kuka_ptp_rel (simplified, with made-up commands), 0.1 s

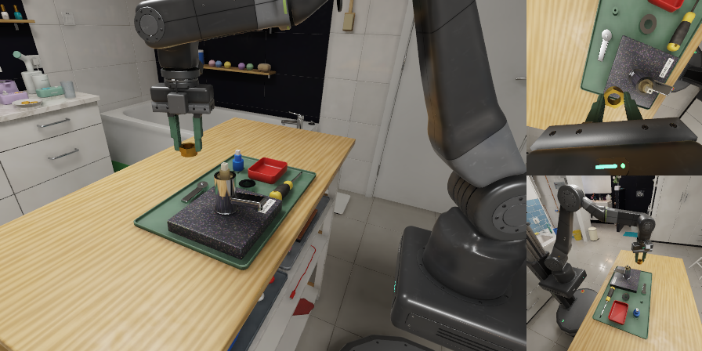R joints -19 39 61 0 80 -95, 630 130 189, 0 0 -100, -91 -41 0, 33. Torso joints 424. Base. Camera 240 570 419, 38 -80 -47, -89 -45 3

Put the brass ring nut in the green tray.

PTP_REL {A1 -0.08, A2 3.14, A3 -2.12, A4 0.02, A5 -0.83, A6 5.94}
GRIP(23.0)
